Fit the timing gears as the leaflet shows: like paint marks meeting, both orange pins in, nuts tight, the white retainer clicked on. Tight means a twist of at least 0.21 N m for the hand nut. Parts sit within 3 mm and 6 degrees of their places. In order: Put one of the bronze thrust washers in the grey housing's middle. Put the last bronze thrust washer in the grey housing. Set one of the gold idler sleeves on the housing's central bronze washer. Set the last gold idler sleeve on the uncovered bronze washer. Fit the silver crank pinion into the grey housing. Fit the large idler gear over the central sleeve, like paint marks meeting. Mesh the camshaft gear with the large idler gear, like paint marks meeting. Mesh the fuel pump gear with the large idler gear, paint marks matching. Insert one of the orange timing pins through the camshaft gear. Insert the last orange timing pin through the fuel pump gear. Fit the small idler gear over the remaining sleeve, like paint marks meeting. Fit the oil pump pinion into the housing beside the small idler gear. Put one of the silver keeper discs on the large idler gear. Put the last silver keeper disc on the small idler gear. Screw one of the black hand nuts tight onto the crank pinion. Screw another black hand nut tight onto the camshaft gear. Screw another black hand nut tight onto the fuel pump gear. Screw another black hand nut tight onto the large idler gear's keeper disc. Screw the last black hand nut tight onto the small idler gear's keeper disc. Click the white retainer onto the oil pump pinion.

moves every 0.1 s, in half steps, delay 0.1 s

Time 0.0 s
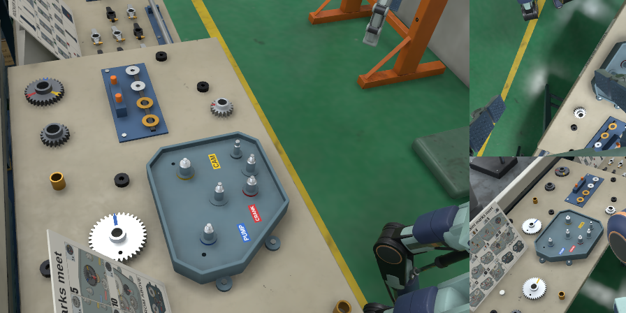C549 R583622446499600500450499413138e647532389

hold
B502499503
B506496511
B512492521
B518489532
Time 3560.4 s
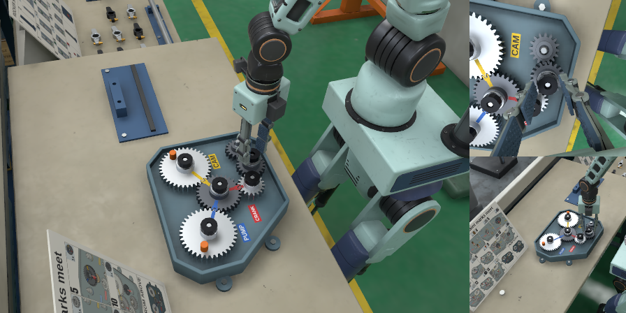C549 R524679410500600500572500570040e570535416

hold
hold
hold
hold
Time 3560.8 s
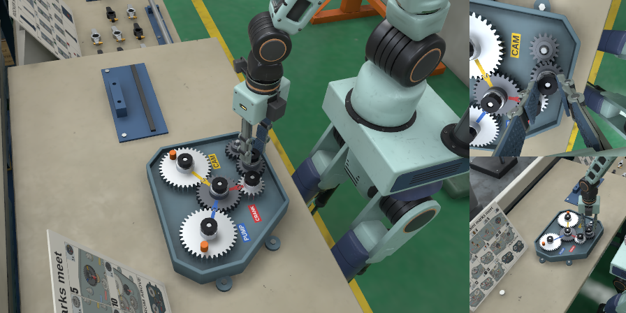C549 R524679410500600500572500570032e570535416

hold
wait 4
R500500500500500500515
R500500500500500500509
hold
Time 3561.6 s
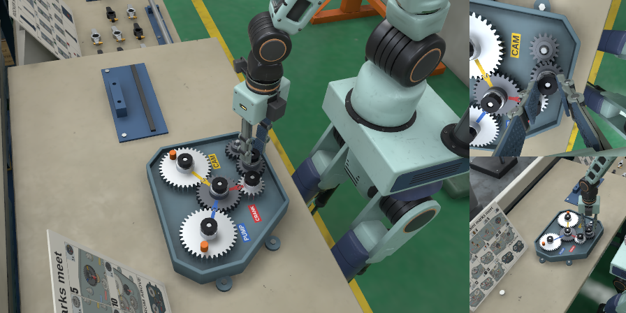C549 R524679410500600500572500570033e570535416

hold
hold
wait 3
R500500500500500500478
hold
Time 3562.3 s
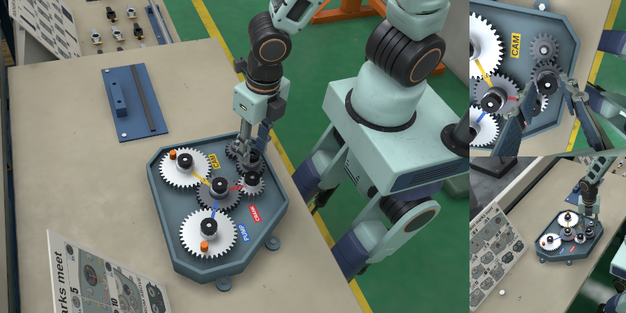C549 R524679410500600500572500570040e570535416

hold
hold
hold
hold
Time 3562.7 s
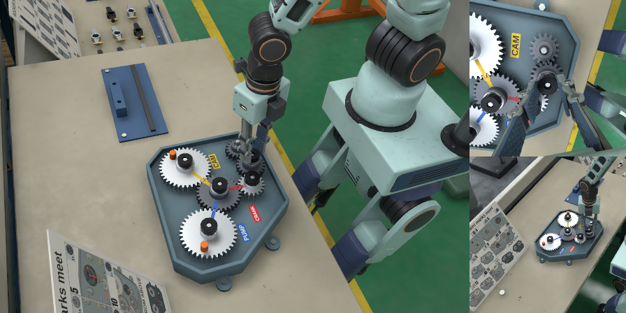C549 R524679410500600500572500570032e570535416

hold
hold
hold
hold
hold
R500500500500500500515
R500500500500500500509
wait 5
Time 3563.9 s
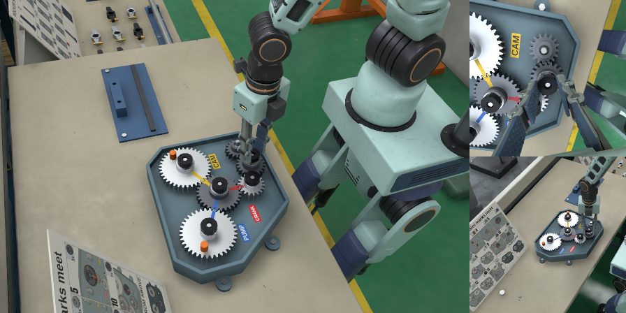C549 R524679410500600500572500570035e570535416

hold
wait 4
R500500500500500500478
hold
hold
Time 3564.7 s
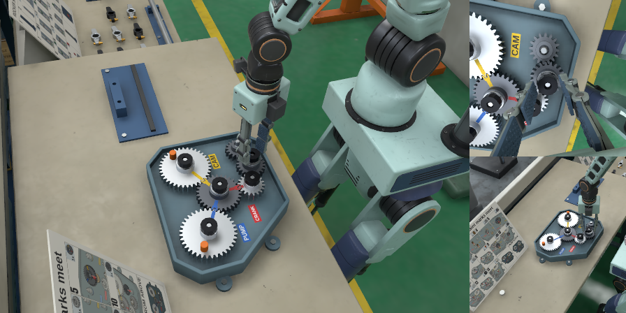C549 R524679410500600500572500570039e570535416

hold
hold
hold
hold
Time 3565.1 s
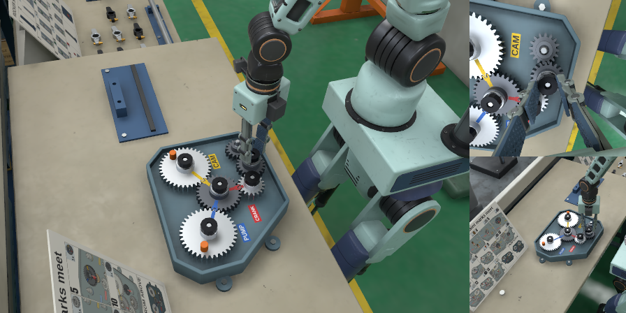C549 R524679410500600500572500570031e570535416

hold
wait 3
R500500500500500500514
R500500500500500500509
hold
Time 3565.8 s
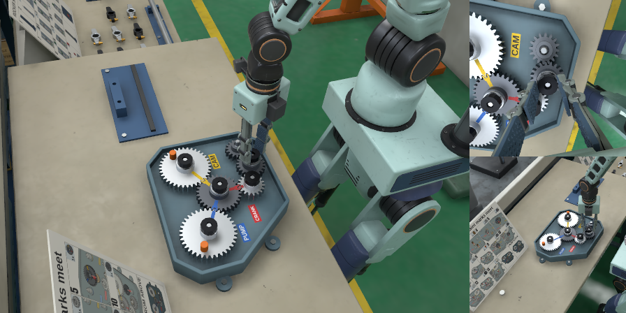C549 R524679410500600500572500570038e570535416

hold
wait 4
R500500500500500500478
hold
hold
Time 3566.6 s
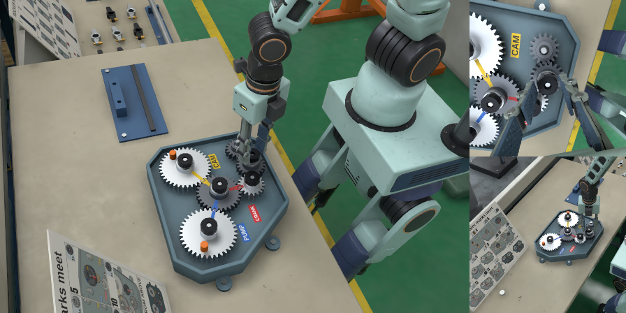C549 R524679410500600500572500570036e570535416

hold
hold
hold
hold
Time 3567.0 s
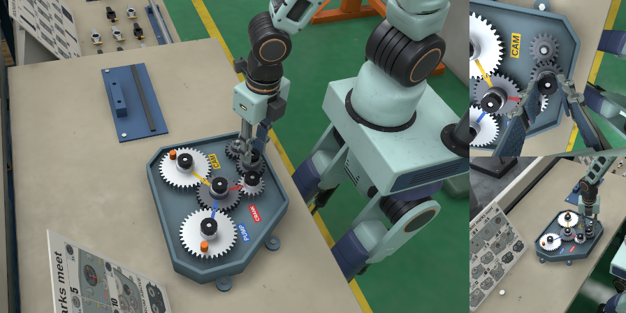C549 R524679410500600500572500570031e570535416

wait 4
R500500500500500500514
R500500500500500500509
hold
hold
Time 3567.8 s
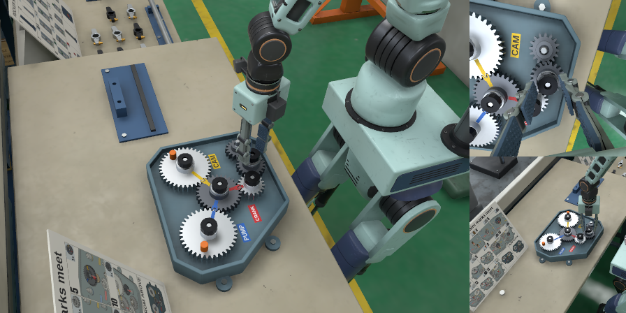C549 R524679410500600500572500570040e570535416

hold
hold
hold
hold
R500500500500500500478
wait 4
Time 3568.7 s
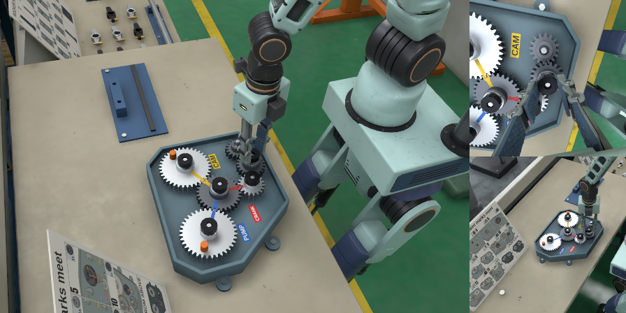C549 R524679410500600500572500570032e570535416

hold
hold
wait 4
R500500500500500500514
R500500500500500500509
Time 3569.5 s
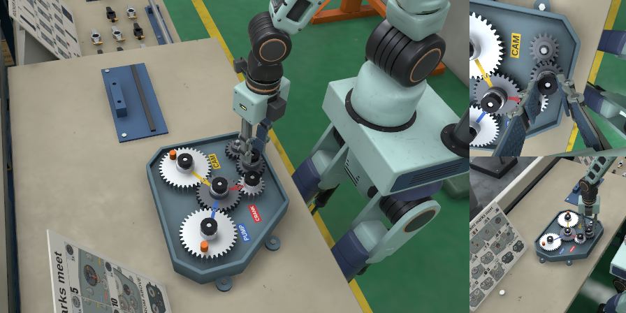C549 R524679410500600500572500570031e570535416

hold
hold
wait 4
R500500500500500500478
hold
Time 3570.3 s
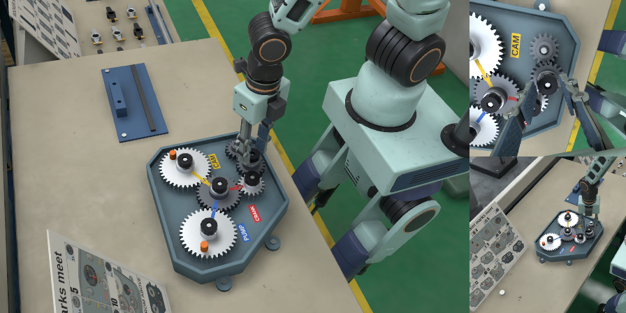C549 R524679410500600500572500570040e570535416

hold
hold
hold
hold
